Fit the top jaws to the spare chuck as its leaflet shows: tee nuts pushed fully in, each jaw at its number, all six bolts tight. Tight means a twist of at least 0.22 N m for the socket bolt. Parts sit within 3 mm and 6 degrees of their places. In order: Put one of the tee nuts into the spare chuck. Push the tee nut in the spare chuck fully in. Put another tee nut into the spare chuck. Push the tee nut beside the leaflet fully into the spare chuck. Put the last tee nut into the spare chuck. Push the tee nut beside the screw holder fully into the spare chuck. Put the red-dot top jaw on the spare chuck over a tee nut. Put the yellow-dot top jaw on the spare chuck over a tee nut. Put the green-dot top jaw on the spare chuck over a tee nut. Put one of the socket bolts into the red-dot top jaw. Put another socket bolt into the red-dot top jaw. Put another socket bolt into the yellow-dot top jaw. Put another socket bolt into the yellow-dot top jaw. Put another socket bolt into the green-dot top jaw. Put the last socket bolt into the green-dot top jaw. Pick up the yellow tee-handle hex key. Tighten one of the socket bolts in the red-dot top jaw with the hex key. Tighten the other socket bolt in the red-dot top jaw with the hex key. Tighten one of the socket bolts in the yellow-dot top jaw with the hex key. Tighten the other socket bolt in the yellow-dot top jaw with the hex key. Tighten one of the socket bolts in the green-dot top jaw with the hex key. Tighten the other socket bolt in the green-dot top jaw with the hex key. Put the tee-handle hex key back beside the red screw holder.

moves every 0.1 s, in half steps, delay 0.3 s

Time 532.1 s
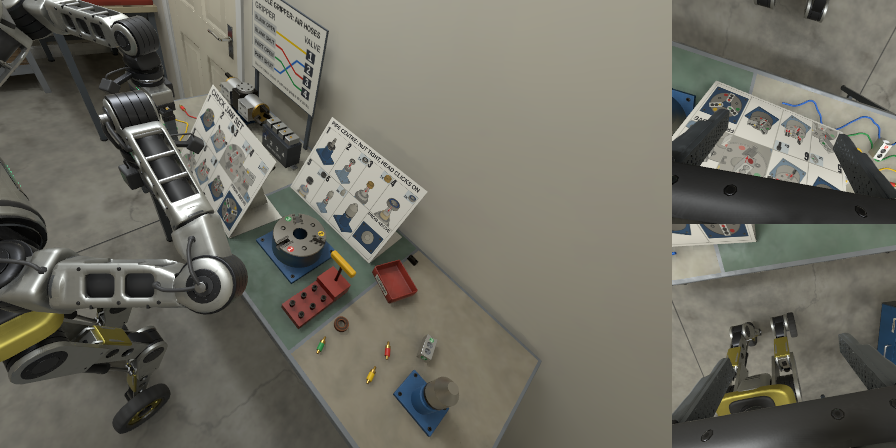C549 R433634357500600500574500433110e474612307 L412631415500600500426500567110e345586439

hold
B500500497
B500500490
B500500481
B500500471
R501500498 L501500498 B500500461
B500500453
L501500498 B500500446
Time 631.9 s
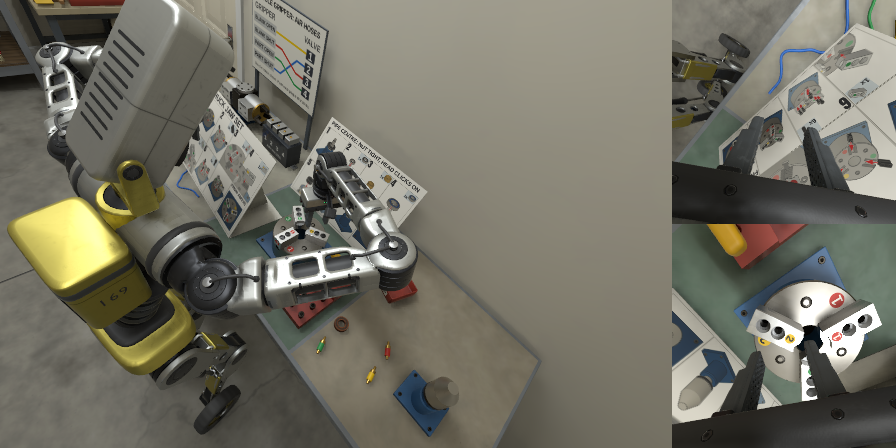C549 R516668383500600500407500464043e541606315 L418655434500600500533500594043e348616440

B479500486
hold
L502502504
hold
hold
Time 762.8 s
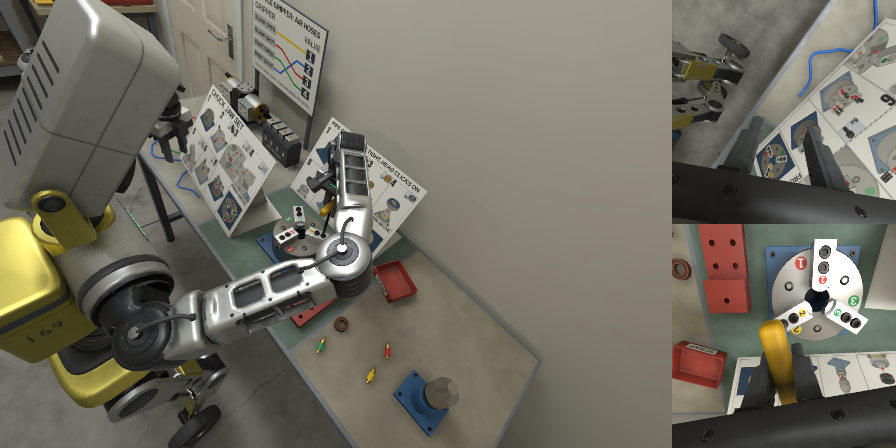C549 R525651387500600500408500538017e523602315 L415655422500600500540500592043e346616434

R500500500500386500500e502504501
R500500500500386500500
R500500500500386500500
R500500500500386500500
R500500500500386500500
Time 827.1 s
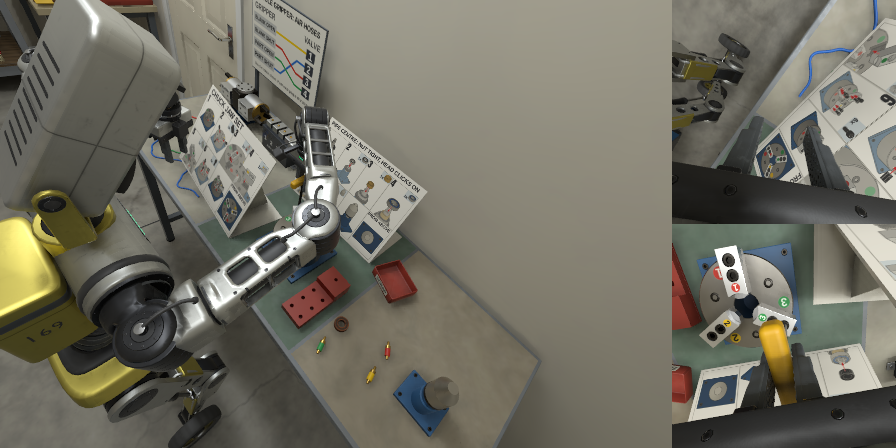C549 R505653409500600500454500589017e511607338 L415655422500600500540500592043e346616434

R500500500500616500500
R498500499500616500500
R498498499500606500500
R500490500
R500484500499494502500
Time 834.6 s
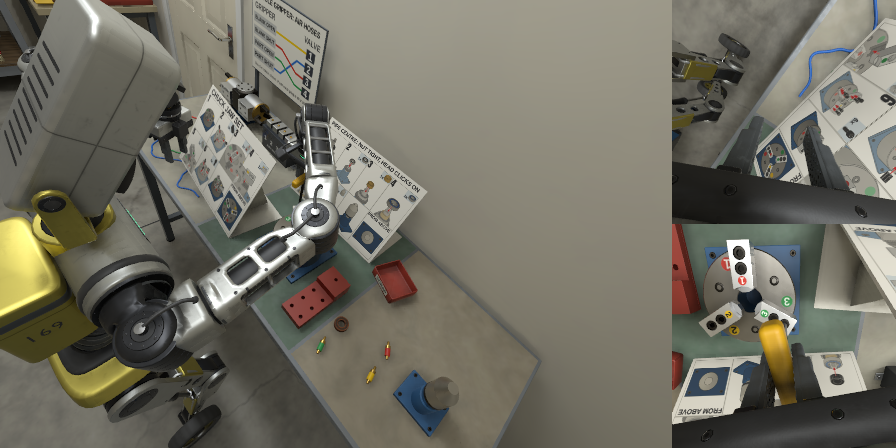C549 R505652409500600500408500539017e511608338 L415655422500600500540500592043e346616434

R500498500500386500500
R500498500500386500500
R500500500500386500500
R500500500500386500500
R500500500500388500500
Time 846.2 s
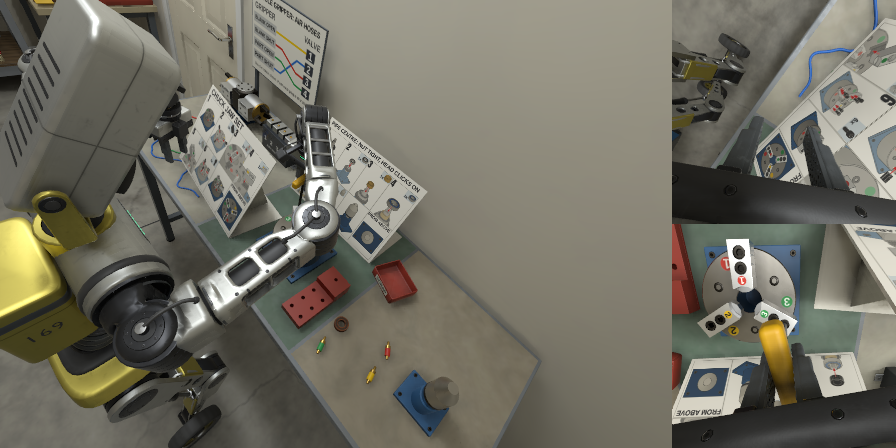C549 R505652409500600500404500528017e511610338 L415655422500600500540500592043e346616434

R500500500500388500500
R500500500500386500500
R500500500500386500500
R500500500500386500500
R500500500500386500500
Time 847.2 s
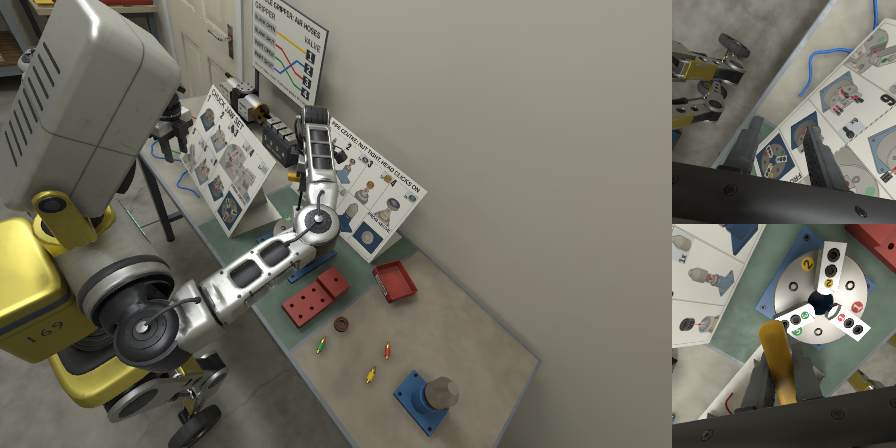C549 R505652409500600501532501405017e512612338 L415655422500600500540500592043e346616434

R500500500498394499500
R500504500498434499500
R500506500
R500508500
R500508500500508500500
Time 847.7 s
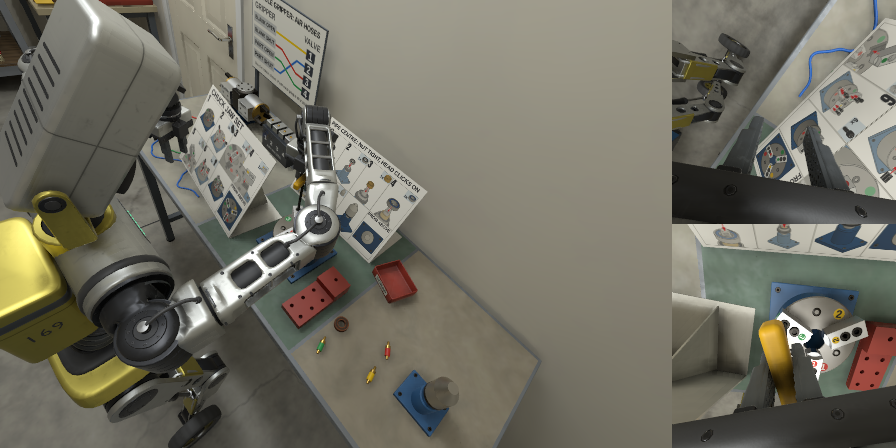C549 R505653409500600500594500466017e511613339 L415655422500600500540500592043e346616434

R500506500502548501500
R500502500502592501500
R500500500500612500500
R499500502500614500500
R499500502500614500500
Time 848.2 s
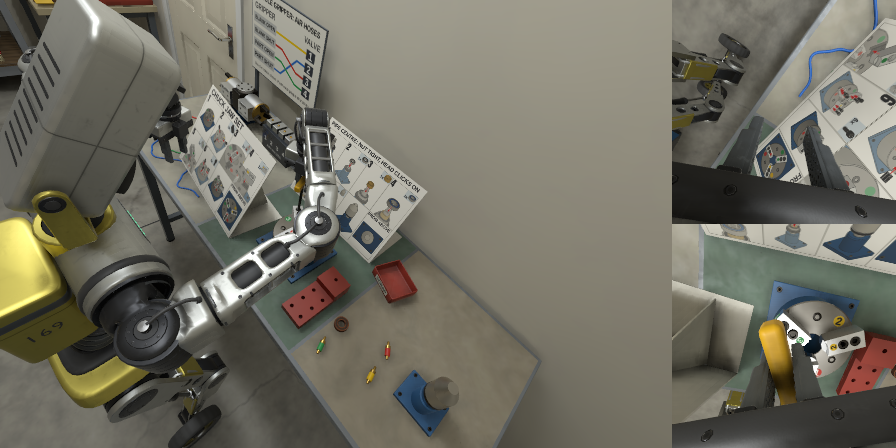C549 R505654409500600500578500438017e512613339 L415655422500600500540500592043e346616434

R500500500502608501500
R500500500502566501500
R500500500500522500500
hold
hold
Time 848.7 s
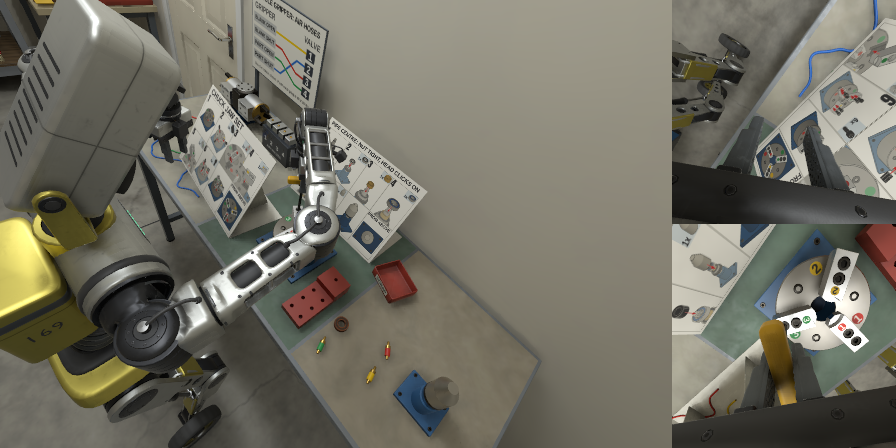C549 R505654409500600500498500400017e512613338 L415655422500600500540500592043e346616434

R500500500502544501500
R500500500502590501500e502488494
R500500500500604500500
R500500500500604500500
R500500500500604500500
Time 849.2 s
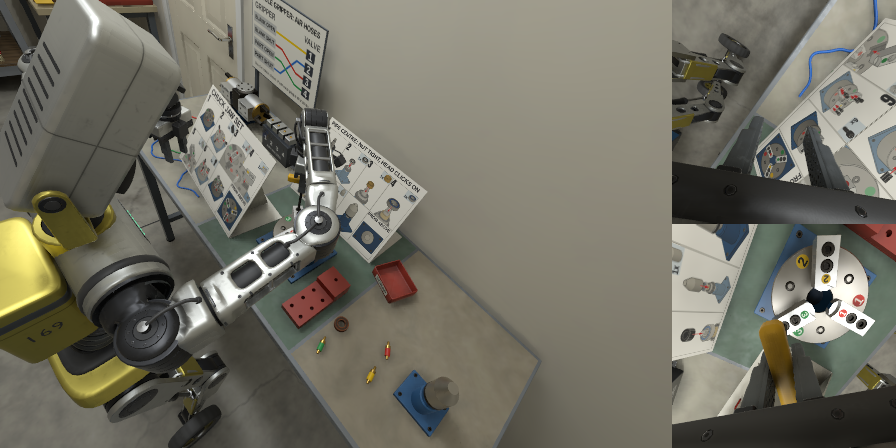C549 R505654409500600501471500404017e512612338 L415655422500600500540500592043e346616434

R500500500500606500500
R500500500500606500500
R500500500500606500500
R500500500500606500500
R500500500500604500500
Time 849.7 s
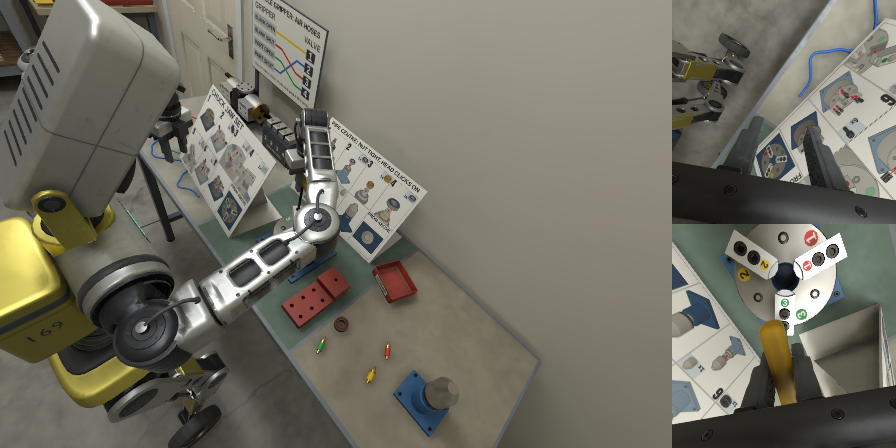C549 R505654409500600500404500473017e512610338 L415655422500600500540500592043e346616434

R500500500500604500500
R500500500500606500500
R501500498500606500500
R501500498498606499500
R500500500498606499500
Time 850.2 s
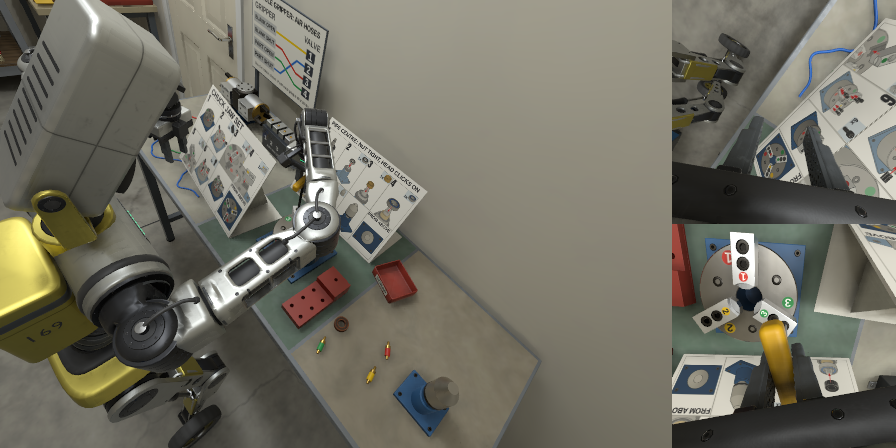C549 R505654409500600500426500567017e512609338 L415655422500600500540500592043e346616434

R500500500498602499500
R501500498500586500500
R501500498500564500500
R501500498498542499500
R500500500498528499500
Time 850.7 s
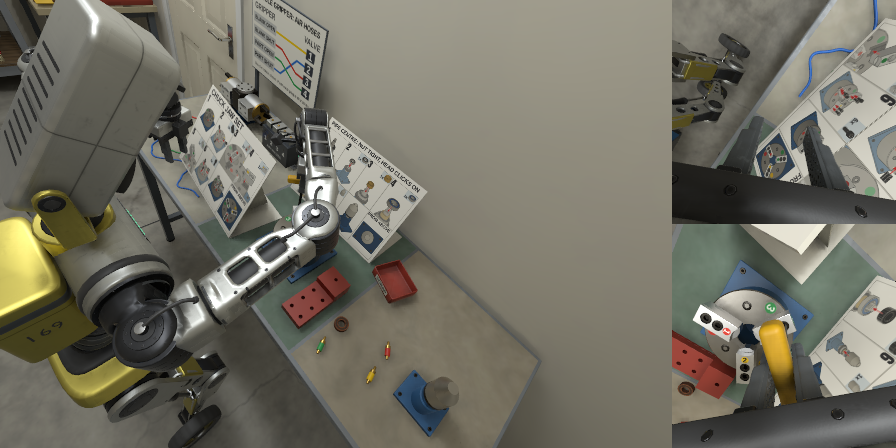C549 R505654409500600500520500598017e511608338 L415655422500600500540500592043e346616434

R501500498500522500500
R500500497500522500500
R501500498500522500500
R500500500500522500500
R500500500500522500500
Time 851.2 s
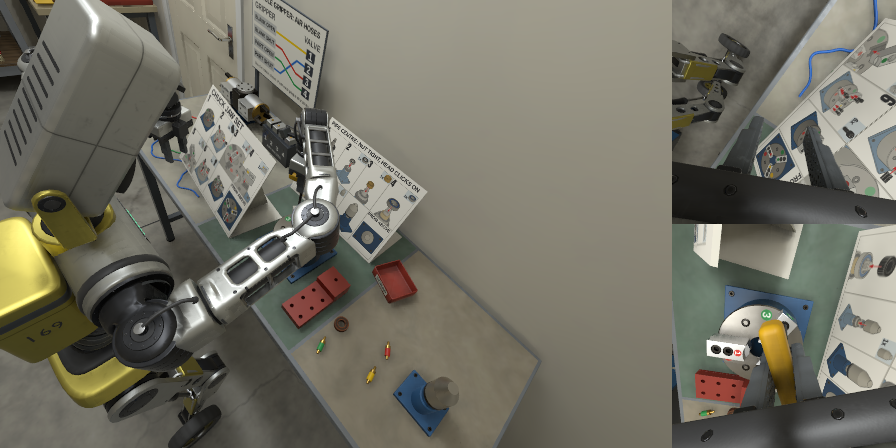C549 R505654409500600500543500590017e511608338 L415655422500600500540500592043e346616434

R501500498500520500500
R500500497500520500500
R500500497500522500500
R501500498499522502500
R500500500499522502500
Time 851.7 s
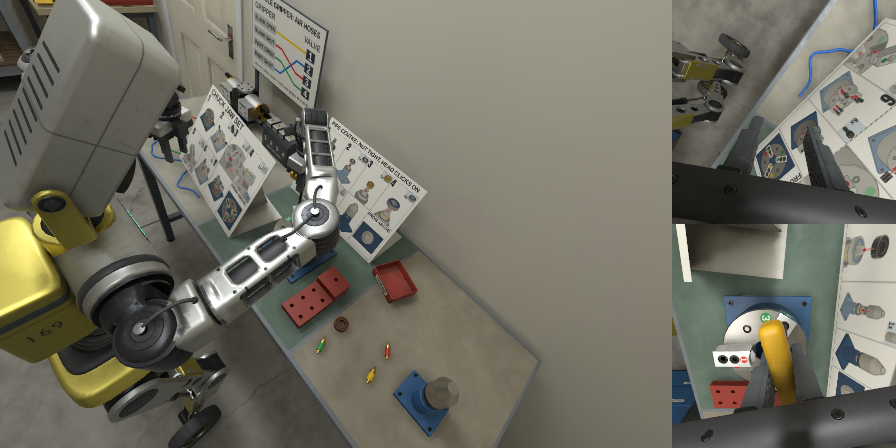C549 R505654409500600500558500581017e511607338 L415655422500600500540500592043e346616434

R498500499500522500500
R500500497500522500500
R500500500500498500500
hold
hold
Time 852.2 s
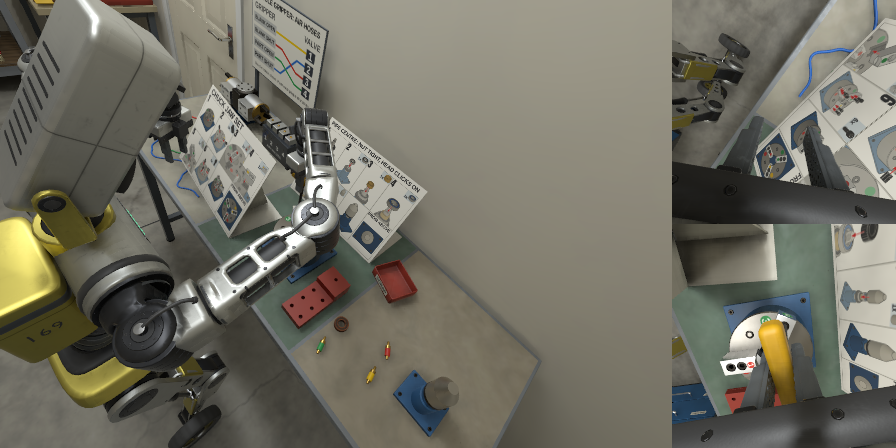C549 R505654409500600500571500570017e511607338 L415655422500600500540500592043e346616434

R500500500500500500500
hold
R500498500
R500492500500498500500
R498482499500494500500
R498474496500486500500
R497476495500476500500
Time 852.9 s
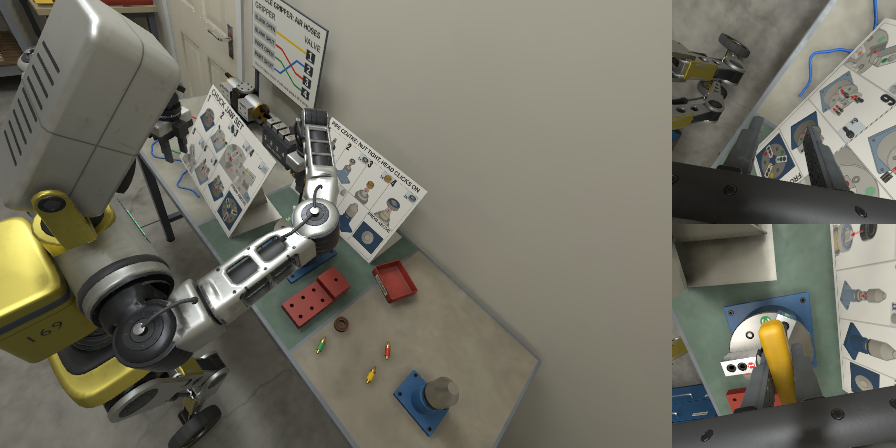C549 R505654409500600500569500572017e511607338 L415655422500600500540500592043e346616434

R495476490500456500500
R491476482500430500500
R489474475500410500500
R489472472500398500500
R489472472500394500500
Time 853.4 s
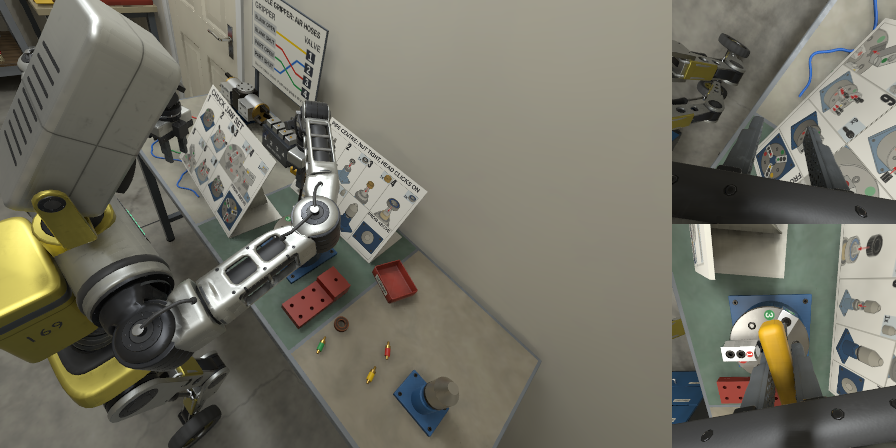C549 R504648407500600500546500589017e512604336 L415655422500600500540500592043e346616434

R488470474500394500500
R486470473500392500500
R488470471498392499500e506480481
R489472472500394500500e504470477
R488474474500394500500e502470476
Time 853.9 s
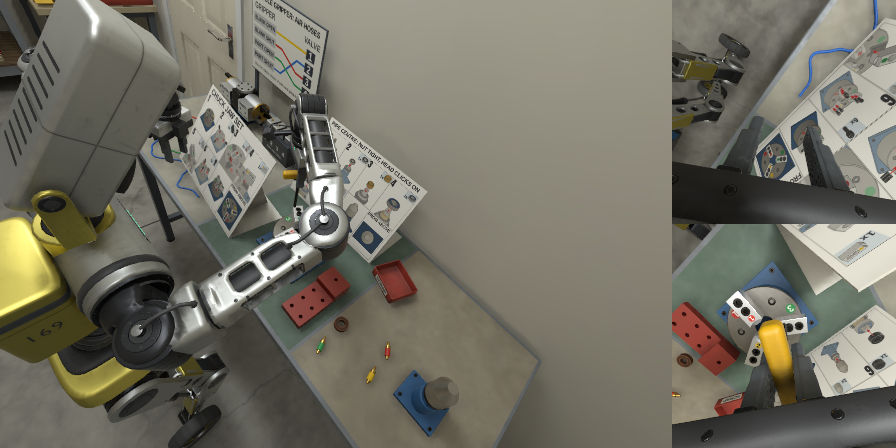C549 R500639399500600500443500582017e515602331 L415655422500600500540500592043e346616434

R488476477500392500500e503478481
R491478479499392502500e500480484
R495484485499392502500e501488490
R496490489500392500500e501488490
R499494492500392500500e501494493
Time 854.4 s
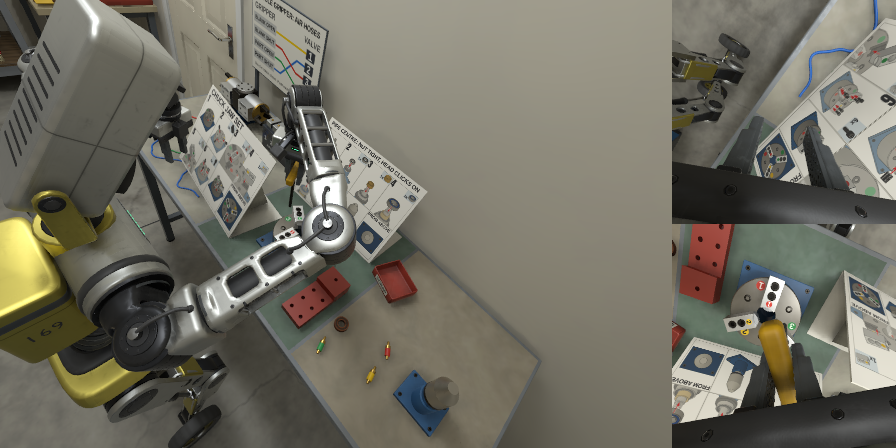C549 R497633393500600500400500503017e516595325 L415655422500600500540500592043e346616434

R501498496500394500500
R505508504500394500500e502504501
R508514509500392500500e499502504
R511522518500392500500e500516513
R516532524500392500500e502530520
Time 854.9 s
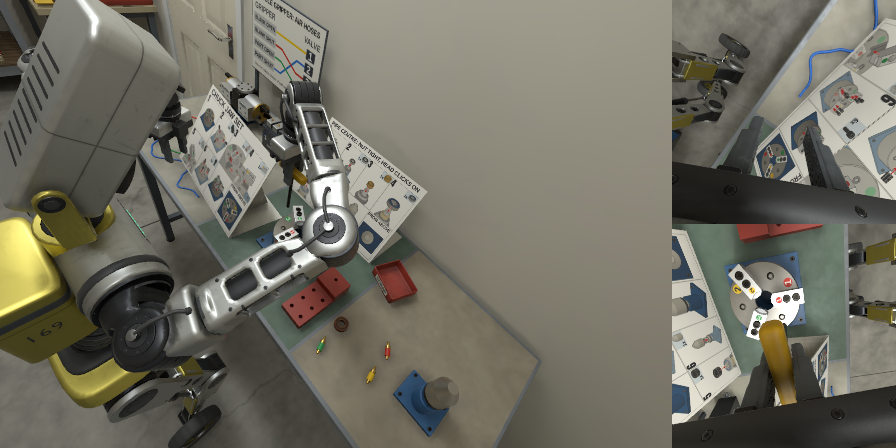C549 R497631391500600500446500416017e516595324 L415655422500600500540500592043e346616434

R521540531500394500500e501532524
R523544535500396500500
R521544537501398498500
R520542535501402498500
R516536527500424500500
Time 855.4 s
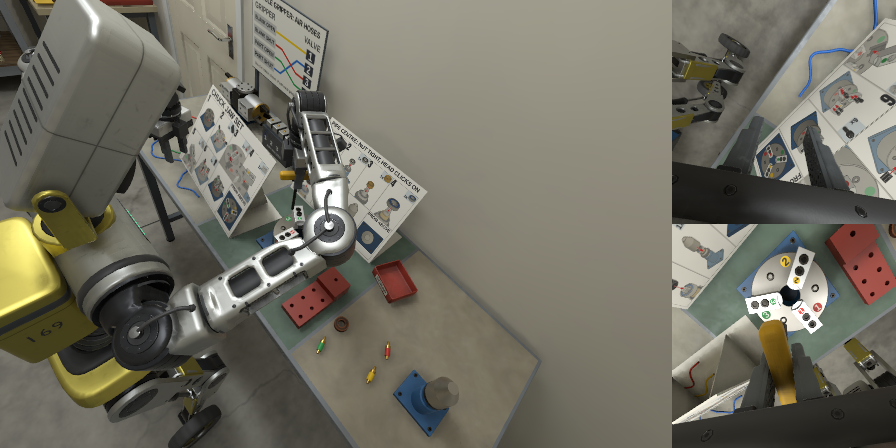C549 R501640397499600500544500410017e516602329 L415655422500600500540500592043e346616434

R510530516500450500500
R505518507501474498500
R503506503501490498500
hold
hold
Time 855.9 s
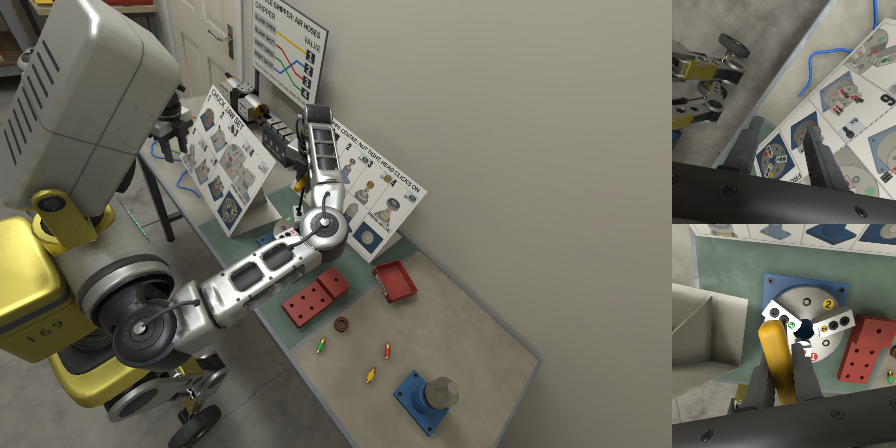C549 R506650404500600500592500461017e515608334 L415655422500600500540500592043e346616434

R500504500
R498508499
R500510500
R500508500
hold
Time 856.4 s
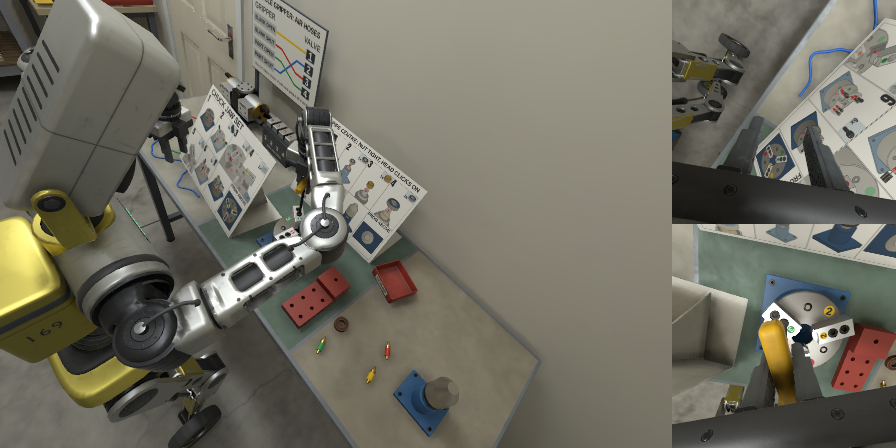C549 R506651404500600500592500462017e515609334 L415655422500600500540500592043e346616434

R498502499499500502500
hold
hold
R500498500499548502500
R500498500499598502500
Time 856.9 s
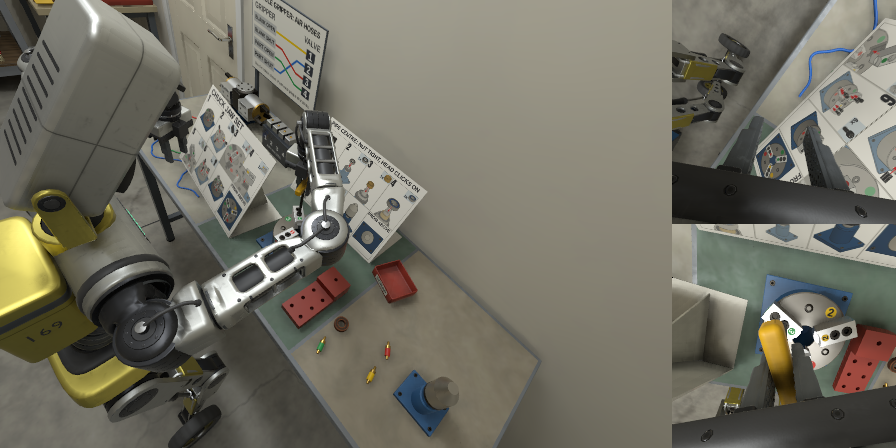C549 R506653404500600500592500462017e515610334 L415655422500600500540500592043e346616434

R498500499500614500500
R498500499500616500500
R500500500499616502500
R500500500499616502500e497488497
R498500499500616500500
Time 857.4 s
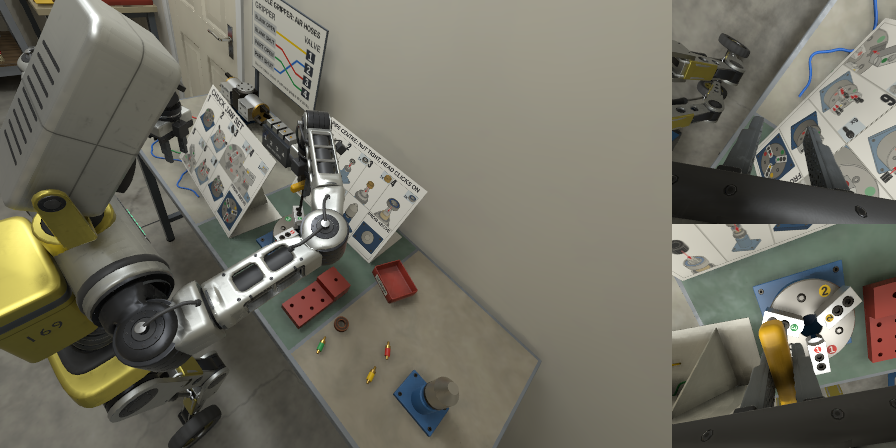C549 R506653404500600500536500407017e515609333 L415655422500600500540500592043e346616434

R498500499500616500500
R500500500500616500500
R500500500500616500500
R500500500500616500500
R501500498500616500500
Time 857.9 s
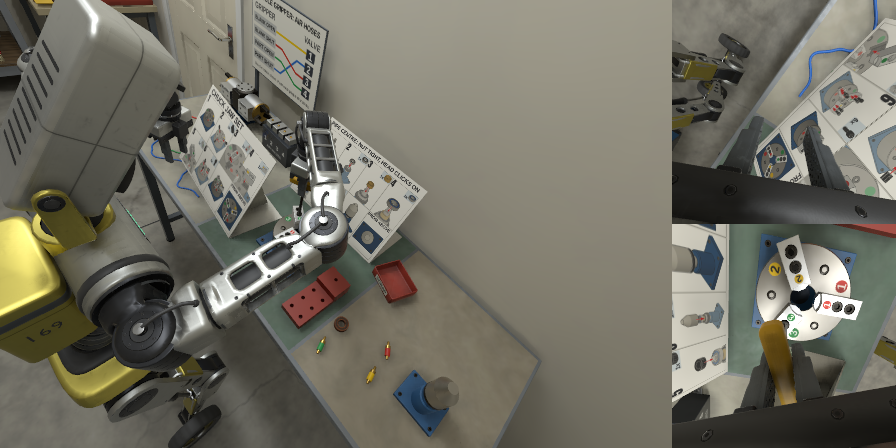C549 R506653404500600500441500420017e515606333 L415655422500600500540500592043e346616434

R501498498500616500500
R498498499500616500500e495484496
R498498499500616500500
R498498499498616499500
R500500500498616499500
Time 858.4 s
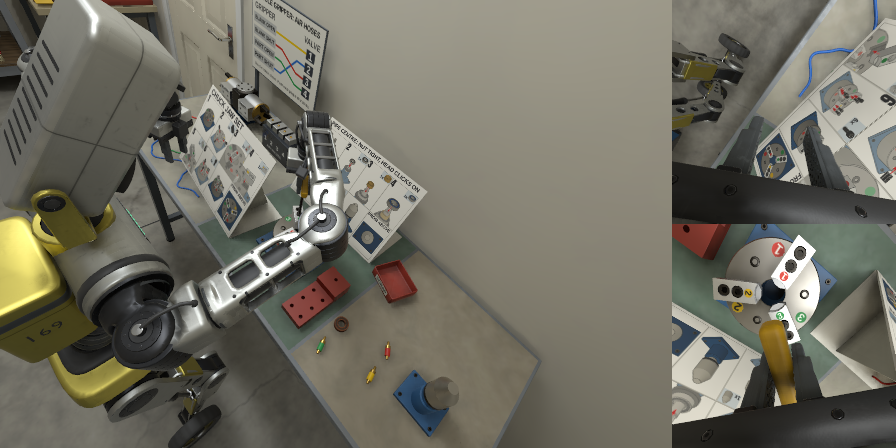C549 R506653404500600500404500529017e514603333 L415655422500600500540500592043e346616434

R500500500500616500500
R501498498500616500500
R500498500500616500500
R500500500498616499500e490480499
R498500499498616499500
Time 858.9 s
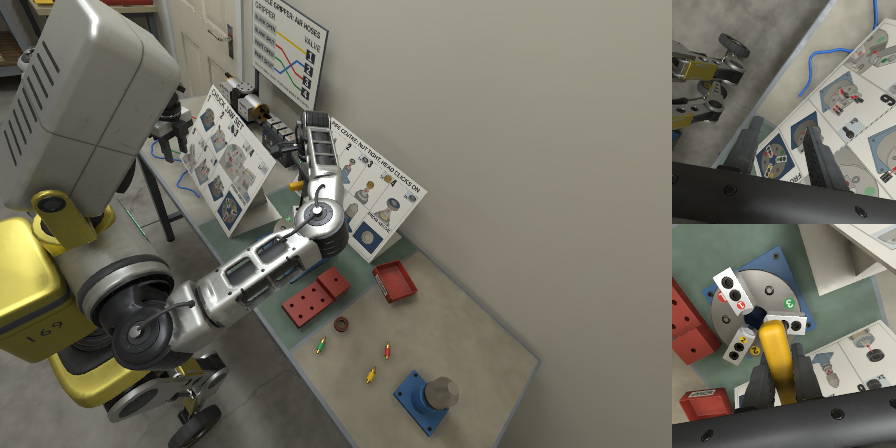C549 R506653404500600500473500596017e513600332 L415655422500600500540500592043e346616434

R500500500498616499500
R500498500500606500500
R501490498
R500484497500494500500
R498486499497438500500
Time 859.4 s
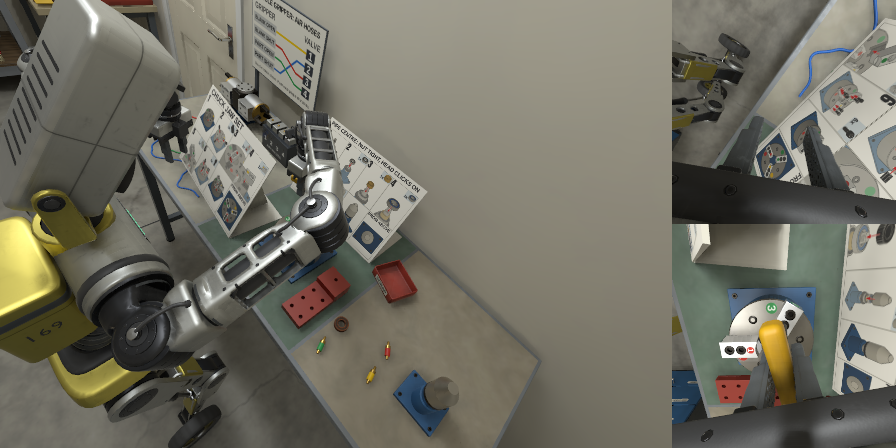C549 R506653404500600500579500561017e511596332 L415655422500600500540500592043e346616434

R500496500500402500500
R502500501500390500500
R503500500500388500500
R500500500500388500500
R498500499500388500500
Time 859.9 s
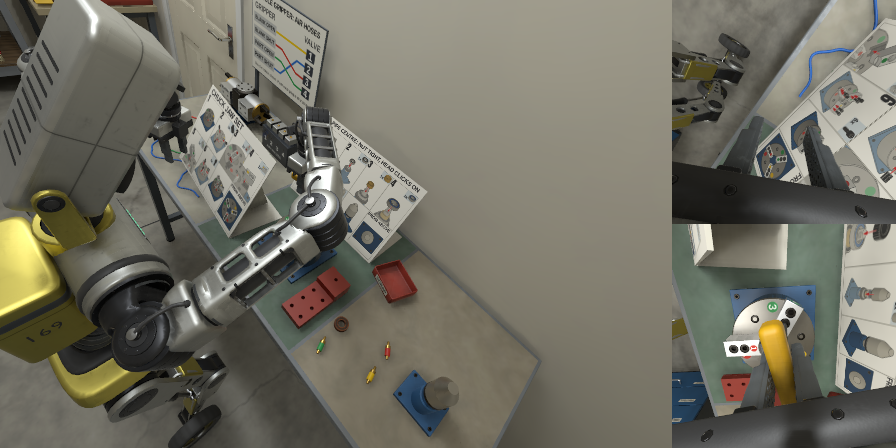C549 R506651404500600500542500591017e512598332 L415655422500600500540500592043e346616434

R500500500500386500500
R500500500500386500500
R500500500500386500500
R500500500500386500500
R500500500500386500500
